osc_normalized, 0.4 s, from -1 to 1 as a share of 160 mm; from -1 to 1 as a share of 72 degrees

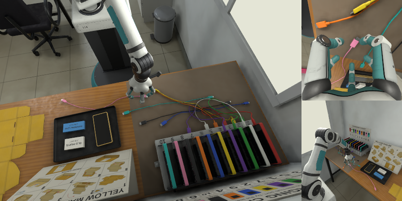R 578 181 864, 2 -12 -99, 80 -59 9, 74, tips 0 -45 147, 43 -14 146, 26 36 146, -26 37 146, -43 -14 146. Base. Camera 937 183 1599, -38 6 -92, 20 98 -2

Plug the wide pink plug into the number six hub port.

[0.005, 0.060, 0.074, 0.006, 0.040, -0.001, 0.07, 0.000, 0.000, 0.000, 0.000, 0.000, 0.000, 0.000, 0.000, 0.000, 0.000, 0.000, 0.000, 0.000, 0.000, 0.000, 0.000, 0.000, 0.000]
